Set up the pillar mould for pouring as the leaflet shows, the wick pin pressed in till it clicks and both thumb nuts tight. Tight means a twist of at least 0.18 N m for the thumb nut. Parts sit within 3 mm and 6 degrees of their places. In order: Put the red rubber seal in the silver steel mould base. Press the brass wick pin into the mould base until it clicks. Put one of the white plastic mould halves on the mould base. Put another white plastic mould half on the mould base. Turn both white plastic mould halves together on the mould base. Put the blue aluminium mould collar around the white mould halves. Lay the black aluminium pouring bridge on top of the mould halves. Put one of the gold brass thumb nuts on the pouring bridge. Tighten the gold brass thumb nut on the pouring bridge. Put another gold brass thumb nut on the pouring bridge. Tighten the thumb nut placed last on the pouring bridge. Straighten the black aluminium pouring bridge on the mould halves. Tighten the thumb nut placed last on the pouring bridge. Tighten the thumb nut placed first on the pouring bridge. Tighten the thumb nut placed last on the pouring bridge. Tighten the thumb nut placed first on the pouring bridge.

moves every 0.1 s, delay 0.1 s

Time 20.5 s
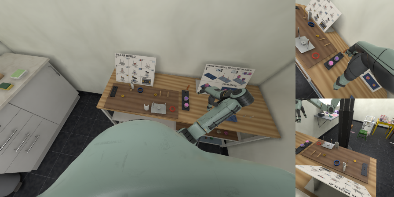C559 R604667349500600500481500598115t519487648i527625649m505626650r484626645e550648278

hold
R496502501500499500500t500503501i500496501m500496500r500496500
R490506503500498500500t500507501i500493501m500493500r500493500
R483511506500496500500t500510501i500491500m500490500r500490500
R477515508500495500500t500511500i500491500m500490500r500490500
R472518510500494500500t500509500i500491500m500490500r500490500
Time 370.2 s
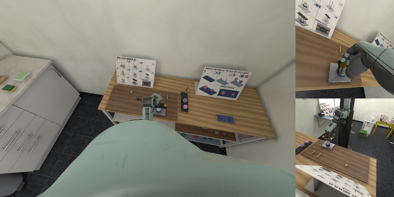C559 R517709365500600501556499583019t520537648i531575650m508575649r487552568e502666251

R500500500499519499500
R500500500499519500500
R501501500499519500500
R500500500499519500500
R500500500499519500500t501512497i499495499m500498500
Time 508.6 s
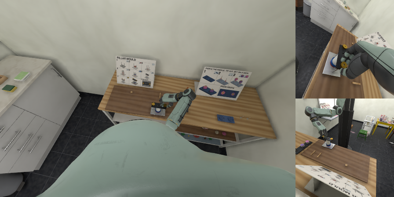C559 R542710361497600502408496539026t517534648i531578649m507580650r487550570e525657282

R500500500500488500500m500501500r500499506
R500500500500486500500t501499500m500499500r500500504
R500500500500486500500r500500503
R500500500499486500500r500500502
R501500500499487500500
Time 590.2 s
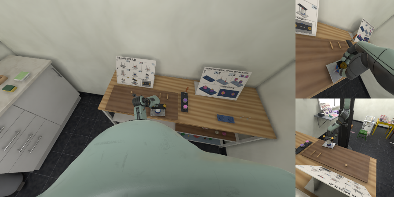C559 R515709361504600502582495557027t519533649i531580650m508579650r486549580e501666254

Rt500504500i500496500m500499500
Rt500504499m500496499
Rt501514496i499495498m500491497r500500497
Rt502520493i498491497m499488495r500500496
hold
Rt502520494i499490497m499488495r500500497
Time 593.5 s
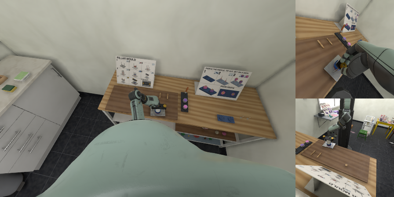C559 R515709361505600501598495521017t515538648i532572650m508576651r486552567e498664266

Rt507514496i498494498m499491496
Rt499500500i500499500m500499500
Rt500499500i500501500m500501500
hold
Rt501500500i500501500m500501500
R500500500t501499500
Rt501496500i499505500m500505500r500500501
Rt504491500i500509500m500508499r500498506
Rt504493500i499510499m500506498r500497508
Rt503497500i499505500m500502499r500497508
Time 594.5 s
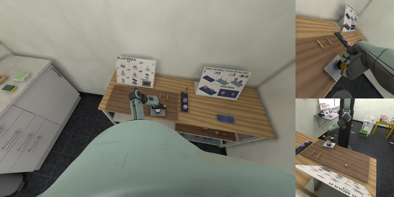C559 R515709361505600500598495521030t516532648i532579650m508582651r486551569e498664266

Ri499501500r500499506
Rm500499500r500500504
Rt501500500
hold
Rr500500501
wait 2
R500500500500497500500
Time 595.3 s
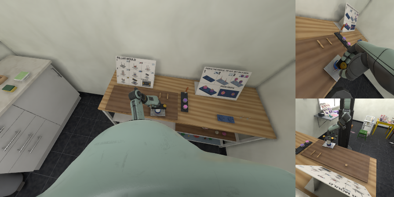C559 R515709361505600500598495521037t519528648i531584650m508584650r486548580e498664266

R499499499500494500500
R500495499500490500500
R500492500501487500500
R500490500501485500500
R500488499500483500500
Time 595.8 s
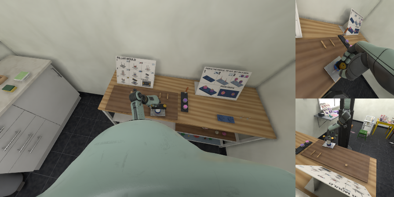C559 R515707361505600501594495535037t519528648i531584650m508584650r486548580e499665262

R501488499500482500500
R501491500500483501500
R501495500500483500500
R502498500500483500500
R503500499500483500500
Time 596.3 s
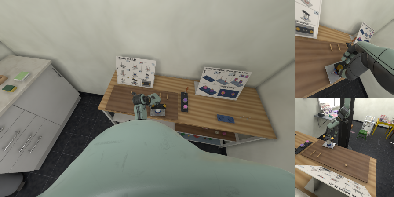C559 R515702361504600502577495563037t519528648i531584650m508584650r486548580e501666254

R505500499501483500500
R507500498501482500500
R508500499500482500500
R509500499500483500500
R510500500500483500500
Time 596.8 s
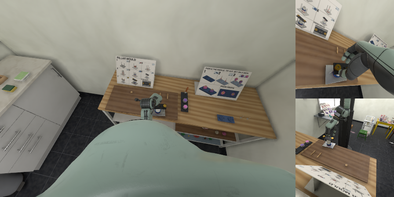C559 R518702361503600503551495586037t519528648i531584650m508584650r486548580e502666247

R511500500500483501500
R511500500500483501500
R512499499500483500500
R513499499500483500500
R513500499500483500500
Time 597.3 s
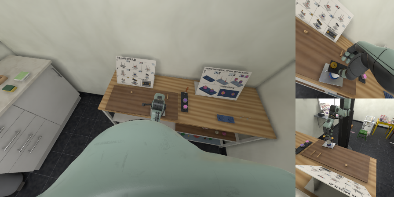C559 R524702361501600504520496598037t519528648i531584650m508584650r486548580e501666247

R513500498500483500500
R513500499500482500500
R513500499500482500500
R513500499500483500500
R513500500500483500500
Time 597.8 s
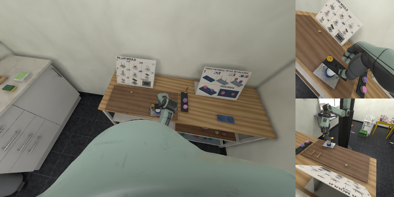C559 R531702360500600504486496599037t519528648i531584650m508584650r486548580e504666253

R512500500500483500500
R511499500500483500500
R510499500500483500500
R510500500499483500500
R509500500499483500500
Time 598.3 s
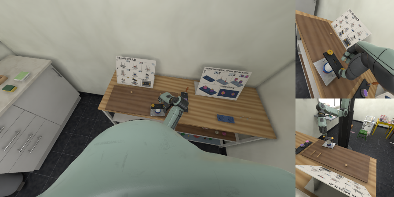C559 R537701360499600505455495589037t519528648i531584650m508584650r486548580e511665262

R507500500499483500500
R505500500499482500500
R505500500500482500500
R504500500500483500500
R502501500499483500500
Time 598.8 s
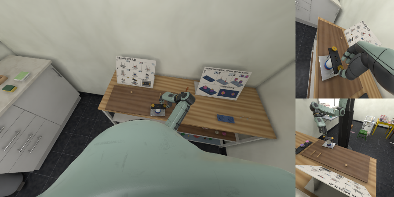C559 R540702360498600504427496569037t519528648i531584650m508584650r486548580e519662272

R500504500499483500500
R500507500500483500500
R500510500500483500500
R500511500499483500500
R500510500499484500500
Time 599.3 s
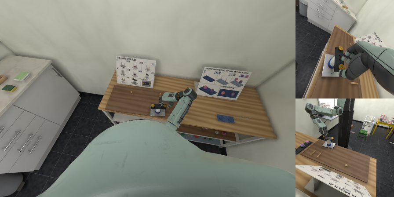C559 R541705360497600503409496541037t519528648i531584650m508584650r486548580e524658280

R500508501500486500500
R500505501500489500500
R500502500500492500500
R500500500
hold
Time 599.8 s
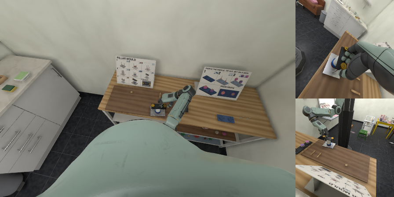C559 R541709360496600501402496518037t519528648i531584650m508584650r486548580e528654287

hold
hold
R501502501
R502503501
R502502501
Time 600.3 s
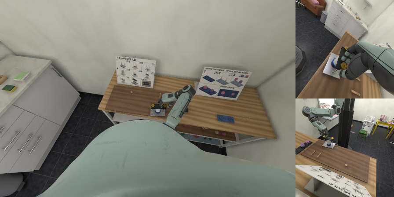C559 R541709360496600501402496517037t519528648i531584650m508584650r486548580e528654287

hold
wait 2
Rt500503500i500497500m500496500
Rt500506500i500494500m500493500
Rt500509500i500491500m500490500
Rt500510500i500490500m500490500
